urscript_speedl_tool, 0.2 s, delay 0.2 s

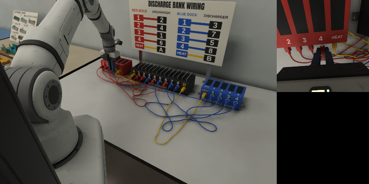R -180 503 1003, 0 100 -1, 83 0 -55, 12. Base. Camera 1316, -2 56 83, 100 4 0

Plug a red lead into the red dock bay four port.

speedl(in_tool([0.008, -0.003, -0.003, 0.00, 0.00, 0.00]), a=5)
rq_move(255)
set_base([0.000, 0.000, 0.00])
